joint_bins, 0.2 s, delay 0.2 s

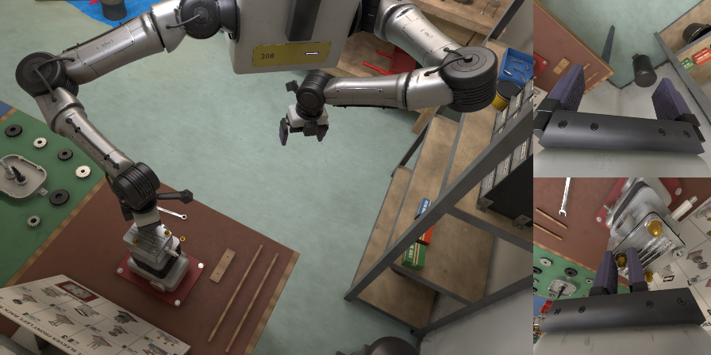R joints 39 74 -53 115 73 -83 116, 407 -416 248, 0 0 -100, 98 19 0, 17. L joints 107 7 -116 138 -96 61 -52, 250 12 319, 0 0 -100, 0 100 0, 94. Torso joints 518. Base. Camera 877 -327 1164, -50 21 -84, 22 97 12

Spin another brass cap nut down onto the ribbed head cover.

130 128 125 128 128 129 40 46 128 128 128 128 128 128 128 255 128 128 128 128
